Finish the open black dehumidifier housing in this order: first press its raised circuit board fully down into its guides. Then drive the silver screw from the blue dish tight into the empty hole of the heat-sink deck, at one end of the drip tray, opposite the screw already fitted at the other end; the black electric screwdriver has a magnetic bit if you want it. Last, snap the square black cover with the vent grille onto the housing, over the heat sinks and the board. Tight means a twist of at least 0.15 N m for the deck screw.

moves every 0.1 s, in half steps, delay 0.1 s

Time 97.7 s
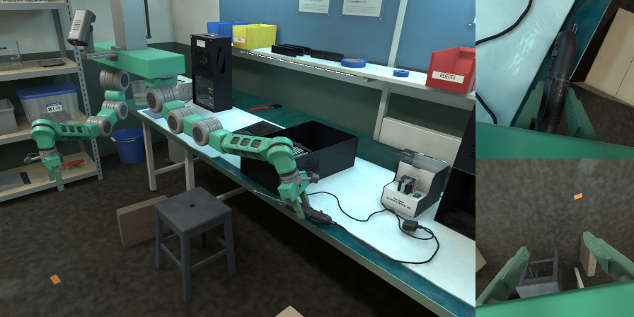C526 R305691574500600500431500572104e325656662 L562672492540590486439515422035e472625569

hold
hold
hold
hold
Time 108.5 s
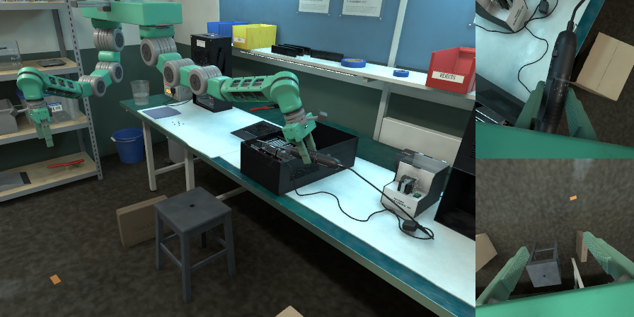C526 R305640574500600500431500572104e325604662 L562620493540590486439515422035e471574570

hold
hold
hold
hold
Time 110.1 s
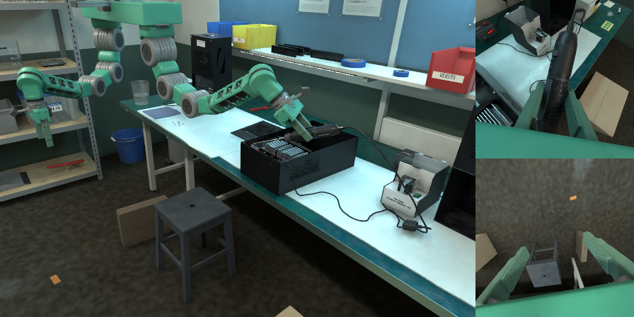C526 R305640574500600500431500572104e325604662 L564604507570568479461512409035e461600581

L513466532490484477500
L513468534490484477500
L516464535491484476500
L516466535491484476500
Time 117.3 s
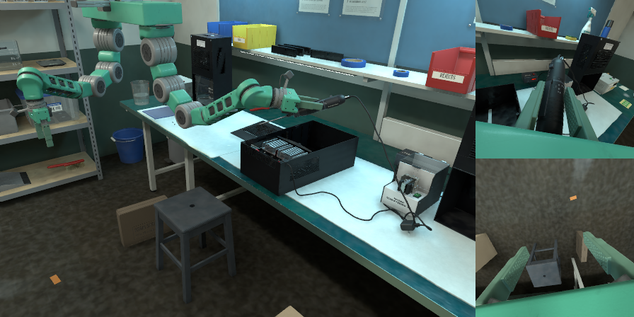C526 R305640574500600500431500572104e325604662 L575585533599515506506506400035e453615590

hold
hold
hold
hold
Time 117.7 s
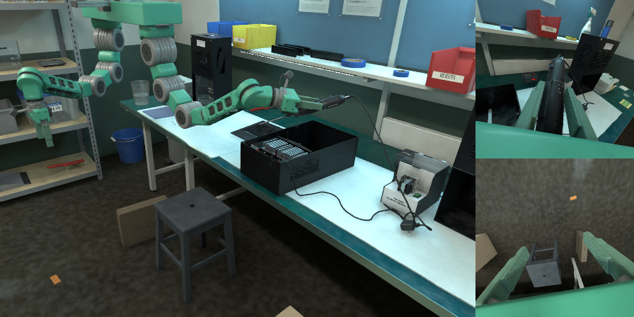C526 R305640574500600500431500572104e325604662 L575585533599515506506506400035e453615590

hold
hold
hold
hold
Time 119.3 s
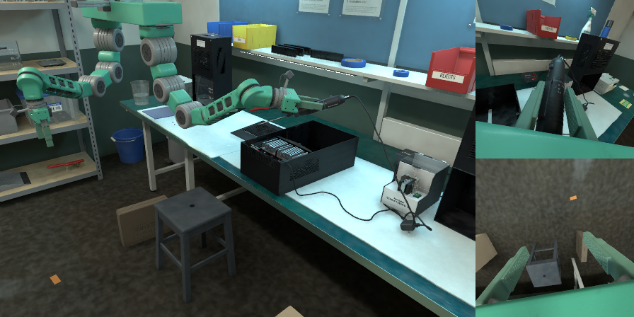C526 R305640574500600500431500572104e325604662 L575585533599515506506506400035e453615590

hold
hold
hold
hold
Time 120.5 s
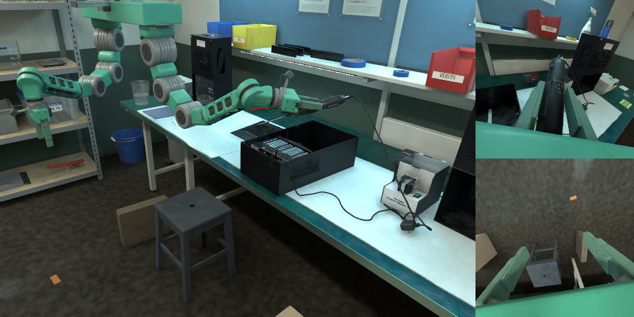C526 R305640574500600500431500572104e325604662 L575585533599515506506506400035e453615590

hold
hold
hold
hold
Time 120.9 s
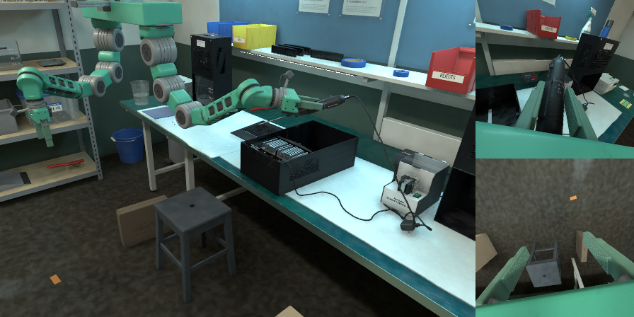C526 R305640574500600500431500572104e325604662 L575585533599515506506506400035e453615590

hold
hold
hold
hold
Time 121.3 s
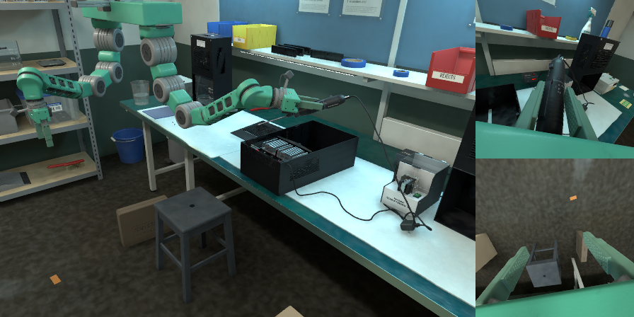C526 R305640574500600500431500572104e325604662 L575585533599515506506506400035e453615590

hold
hold
hold
hold
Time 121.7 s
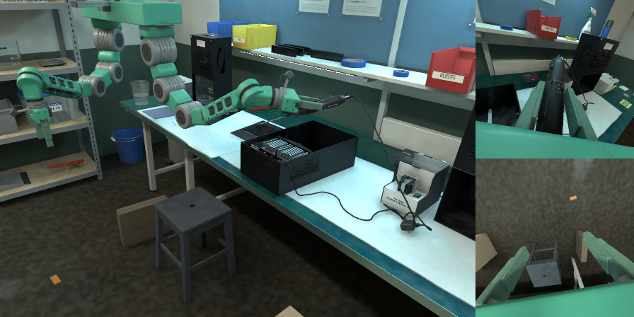C526 R305640574500600500431500572104e325604662 L575585533599515506506506400035e453615590

hold
hold
hold
hold
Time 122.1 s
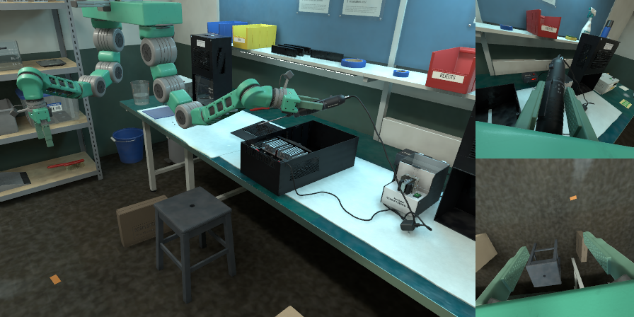C526 R305640574500600500431500572104e325604662 L575585533599515506506506400035e453615590

hold
hold
hold
hold
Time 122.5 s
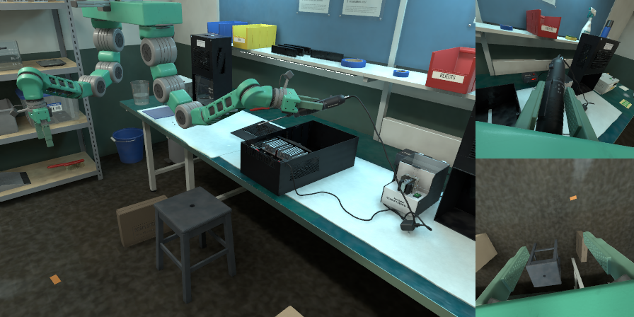C526 R305640574500600500431500572104e325604662 L575585533599515506506506400035e453615590

hold
hold
hold
hold
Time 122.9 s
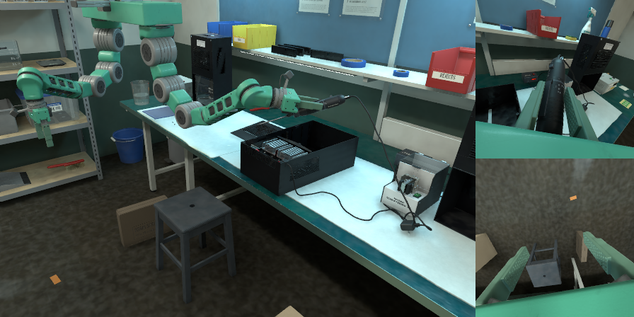C526 R305640574500600500431500572104e325604662 L575585533599515506506506400035e453615590

hold
hold
hold
hold
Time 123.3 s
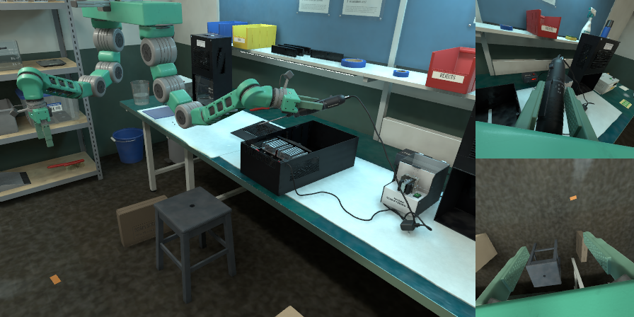C526 R305640574500600500431500572104e325604662 L575585533599515506506506400035e453615590

hold
hold
hold
hold
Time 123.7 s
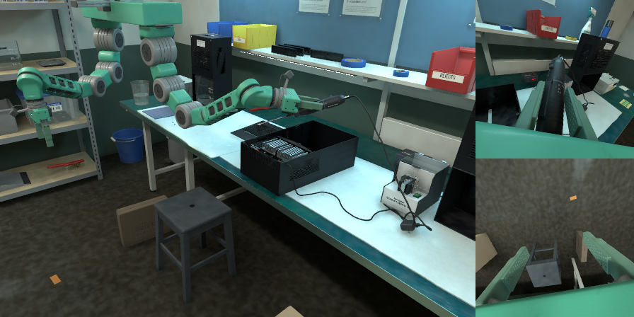C526 R305640574500600500431500572104e325604662 L575585533599515506506506400035e453615590

hold
hold
hold
hold
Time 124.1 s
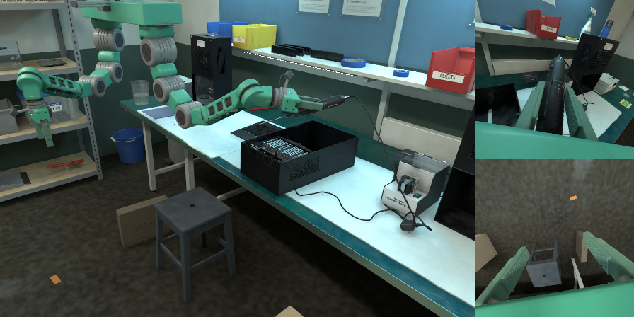C526 R305640574500600500431500572104e325604662 L575585533599515506506506400035e453615590

hold
hold
hold
hold
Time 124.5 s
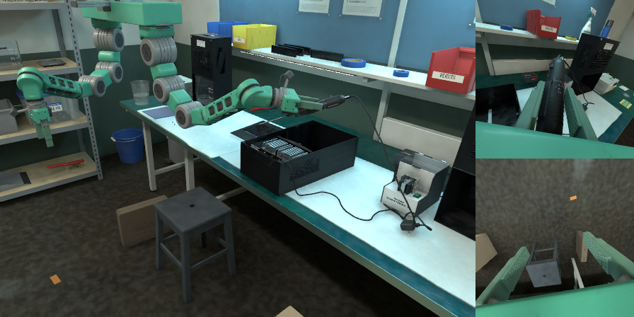C526 R305640574500600500431500572104e325604662 L575585533599515506506506400035e453615590

hold
hold
hold
hold
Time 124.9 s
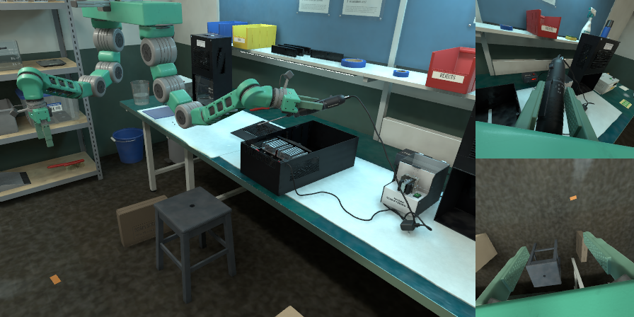C526 R305640574500600500431500572104e325604662 L575585533599515506506506400035e453615590

hold
hold
hold
L497500500500500497500
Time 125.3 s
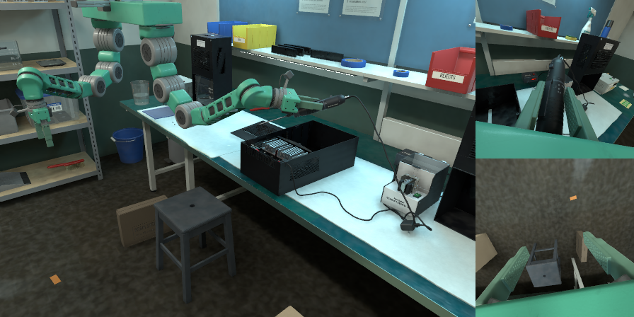C526 R305640574500600500431500572104e325604662 L575585533599515506506506400035e453615590

L482516498503500494500
L461536496507500493500
L442556494510500490500
L432562492513500488500
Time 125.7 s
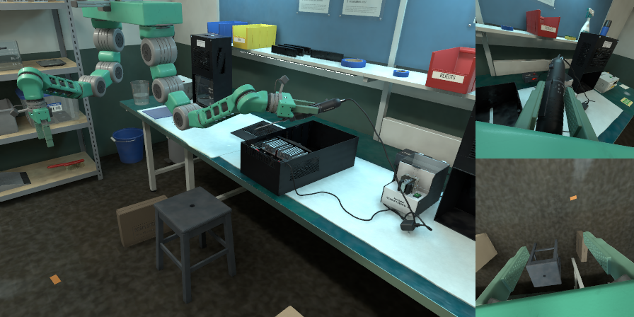C526 R305640574500600500431500572104e325604662 L570589532599513506505508401035e450617592

L431566490513502488500
L431564490515502489500
L430566492515500489500
L430566492515500489500
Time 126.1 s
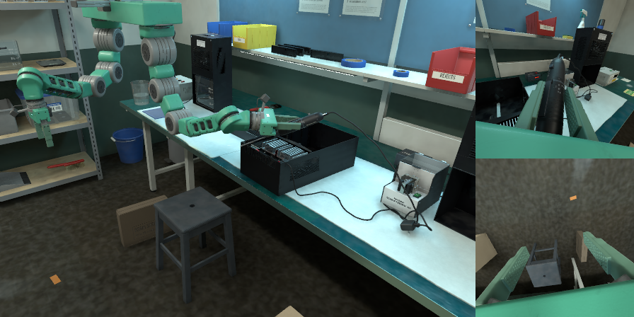C526 R305640574499600500431500572104e325604662 L556602530600505506505517402035e439625598

L431566490513500488500
L431566490512502489500
L430566489513502488500
L430566489515502489500
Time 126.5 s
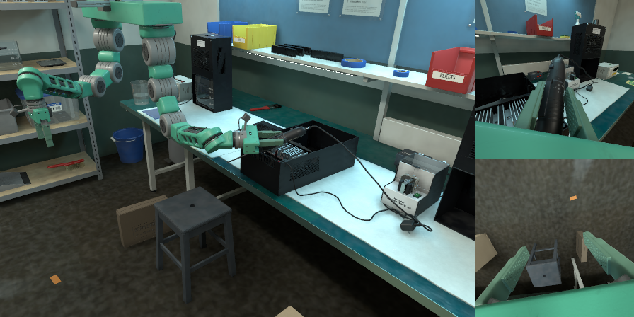C526 R305640574499600500431500572104e325604662 L542615529600497505506525403035e431631604

L430566489515500489500
L432564492513500491500
L444554492509500495500
L459546497507498502500
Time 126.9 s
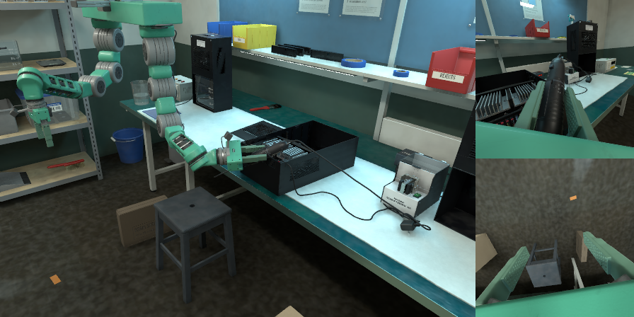C526 R305640574499600500431500572104e325604662 L529629527599491504507534406035e426633609

L480528499504494507500
L496516501501492513500
L504506502498492515500
L504506504498492515500
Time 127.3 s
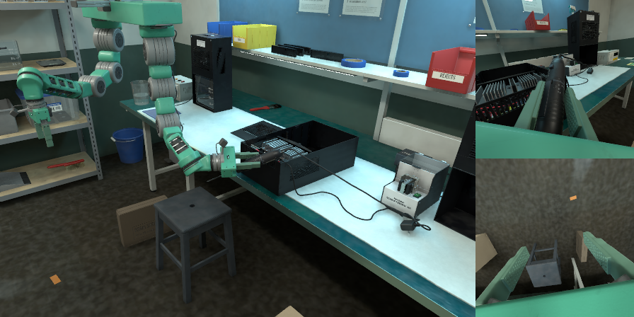C526 R305640574500600500431500572104e325604662 L525634527600497507508536407035e425634610

L504508504498492515500
L505510506499492517500
R501500501 L505516509499492520500
L507520510499492523500
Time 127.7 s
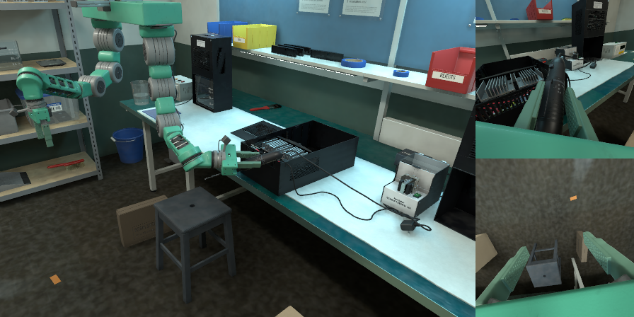C526 R305640573500600500431500572104e325604662 L525635527599507512509536407036e426633607

L505516509498492521500
L505512506499492520500
L505510506499492520500
L504510507501492521500
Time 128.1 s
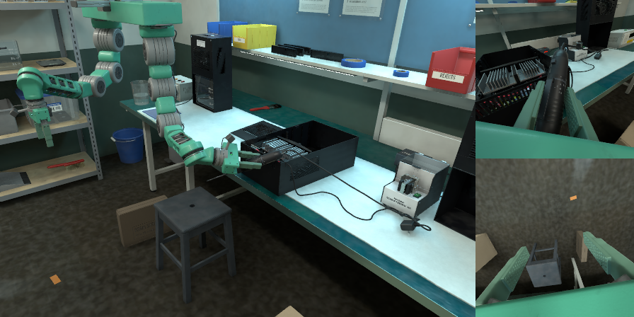C526 R305640574500600500431500572104e325604662 L525637528597519516508536407036e427632605

L504510507499492523500
L503510506498492521500
L504512507499490520500
L502514509501490521500
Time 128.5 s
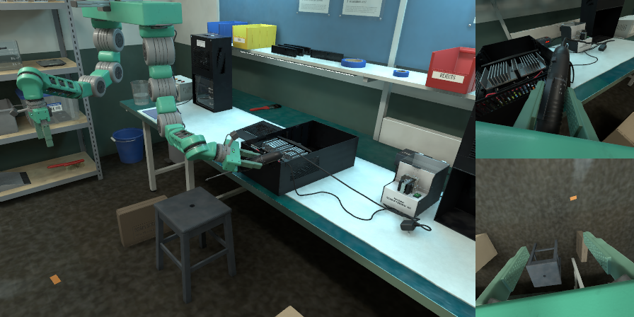C526 R305640574500600500431500572104e325604662 L525638528593531519508535407036e428630602

L503510506499492520500
L501510507498492521500
L501514507499492523500
L501514507499490523500
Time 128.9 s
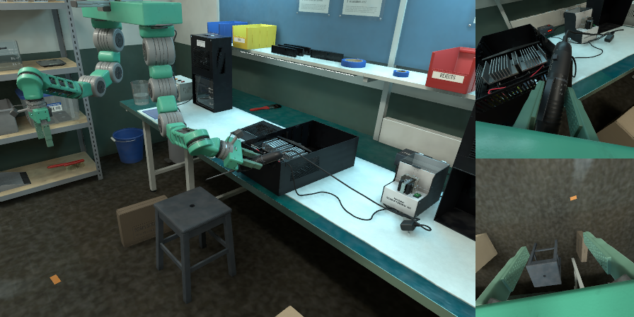C526 R305640574500600500431500572104e325604662 L525638528588542523508535407037e430628599

L501514507499490523500
L501512507501492521500
L501512507501492521500
L501514507499492520500
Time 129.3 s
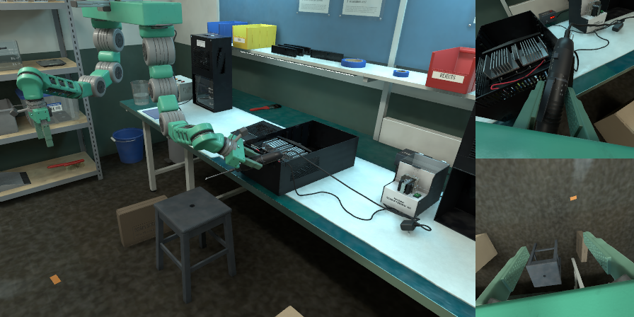C526 R305640573500600500431500572104e325604662 L525639528581552527508536407037e433626595

hold
hold
hold
L493494498497504508500
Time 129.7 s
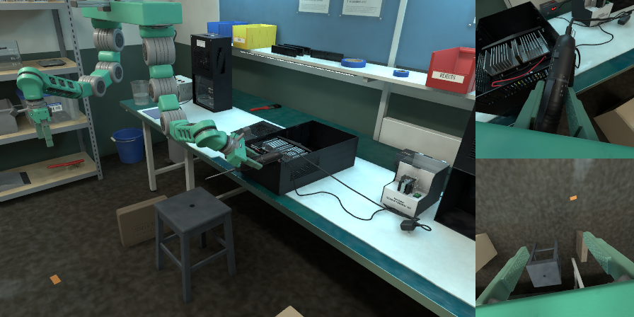C526 R305640574500600500431500572104e325604662 L524640529577557528508535407037e434624593

L486480491492508512500
L489468488488512514500
L500462489487516512500
L516466499484520515500
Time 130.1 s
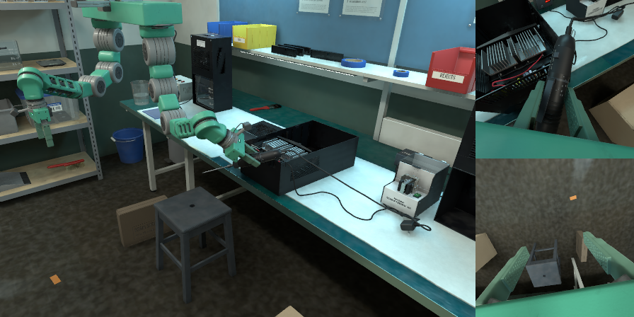C526 R305640574500600500431500572104e325604662 L523636527574564520500530405037e434624594

L529470508481524518500
L536470513479526519500
L538470514478526520500
L539472516477526519500
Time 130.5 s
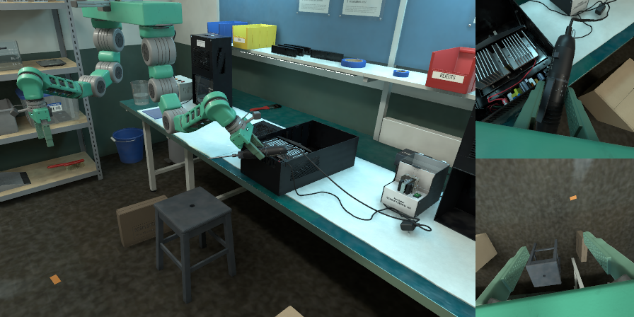C526 R305640574500600500431500572104e325604662 L528631529567575500481517403037e436624598

L546478520478524518500
L554488529481522515500
L562494535484520515500
L564500536485518514500
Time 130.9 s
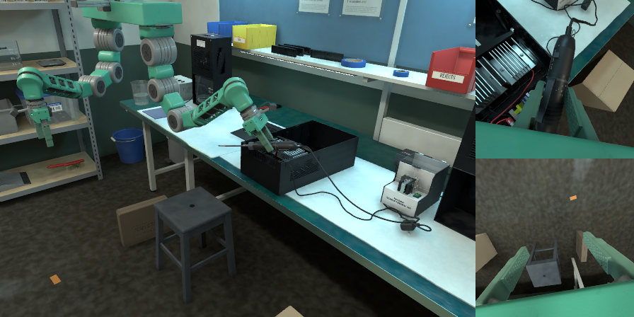C526 R305640574500600500431500572104e325604662 L537628533555581479464501407037e442624602

L555504533487514512500
L539510524490510507500
L519514512494506503500
L507516505
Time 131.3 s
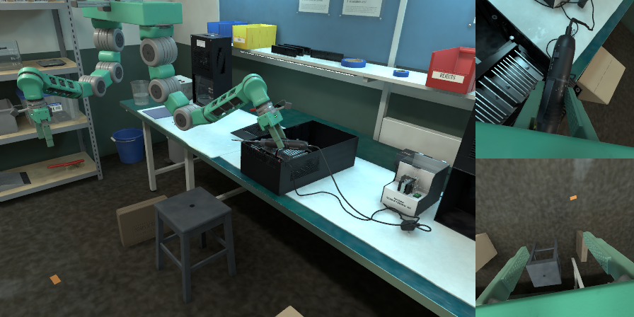C526 R305640574500600500431500572104e325604662 L547630539547582468456491411037e448623605

L503516500
L501516499
L501516499
L500510500500500500500
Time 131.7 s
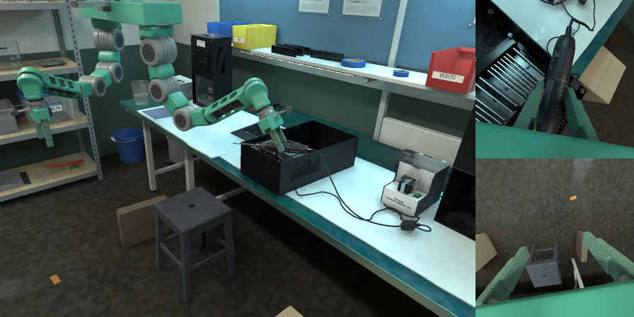C526 R305640574500600500431500572104e325604662 L547633539546582468456490411037e448624606

hold
hold
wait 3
L501494499
hold
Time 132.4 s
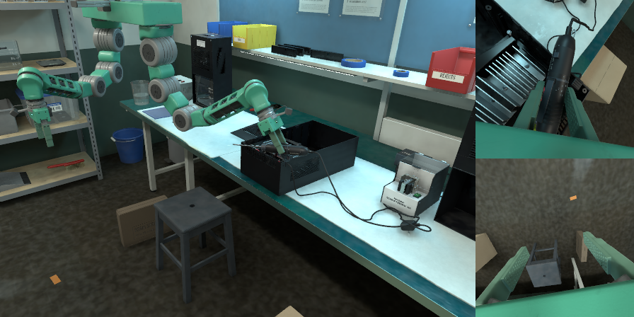C526 R305640574500600500431500572104e325604662 L547635539546583468456490411037e447624607

hold
hold
L500500500500500500514
hold
hold
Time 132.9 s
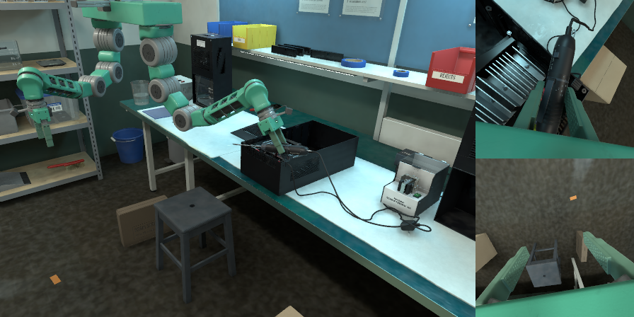C526 R305640574500600500431500572104e325604662 L547634539546583468456490411037e447624606

hold
hold
hold
L500502500
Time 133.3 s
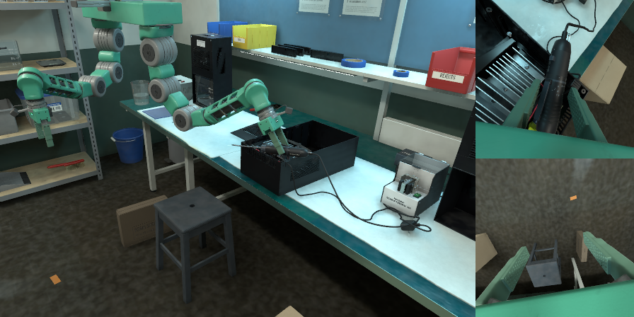C526 R305640574500600500431500572104e325604662 L547634539546583468456490411051e447624606

L501500501507500499500
L503500503514498495500
L503500503520498492500
L501502504523498492500
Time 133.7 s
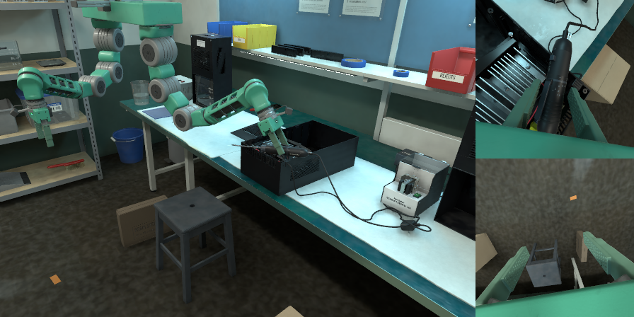C526 R305640574500600500431500572104e325604662 L547634539547583472456494410051e448623606

L500502506526498493500
L503502506526498493500
L501500504523498492500
L503500506523498492500
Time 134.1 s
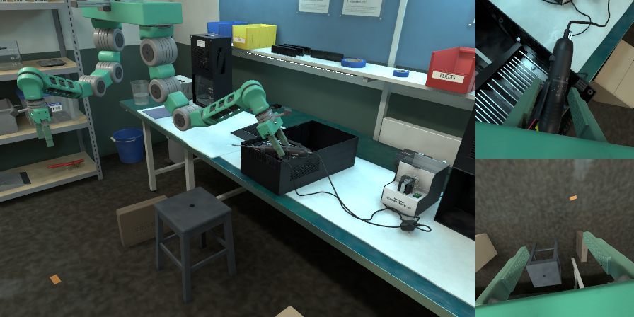C526 R305640574500600500431500572104e325604662 L548635540552584486457511410051e448622602

L503500506523498492500
L503502506524498491500
L501502504523498492500
L501502504523498492500
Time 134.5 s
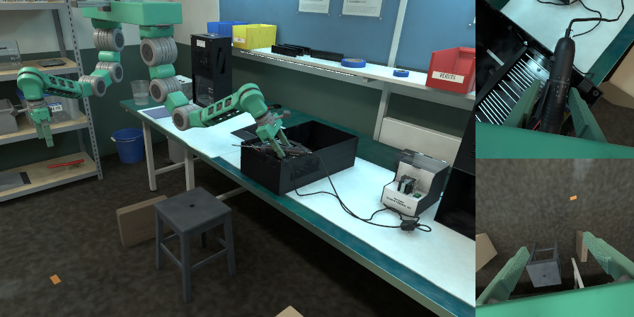C526 R305640574500600500431500572104e325604662 L548635541557582499459527413051e448621599

L501500504523498492500
L503500506524496491500
L501500507524496491500
L501500504524496491500
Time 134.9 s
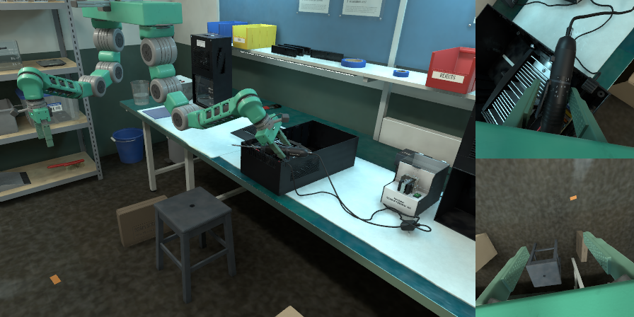C526 R305640574500600500431500572104e325604662 L548635542561578513463543418051e447619596

L501498504523496492500
L501500504523496492500
L503500506520498492500
L501500504517498495500
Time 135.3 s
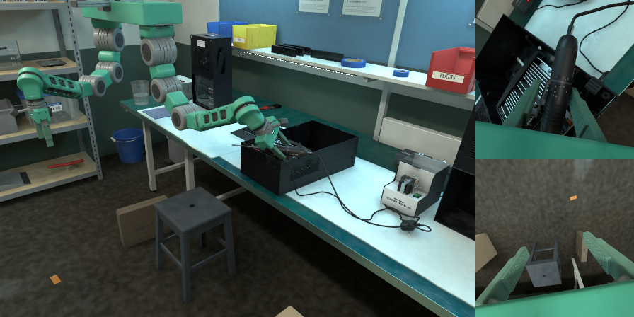C526 R305640574500600500431500572104e325604662 L549635543564572527468557424051e447618593

L500498503510498496500
hold
L500500500
hold
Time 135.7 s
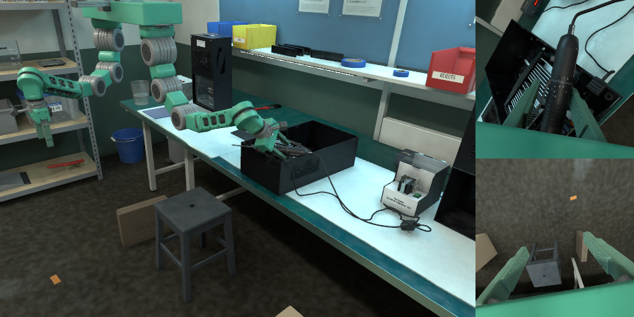C526 R305640574500600500431500572104e325604662 L549634544566567533470564429051e447618592

hold
hold
hold
L500502500
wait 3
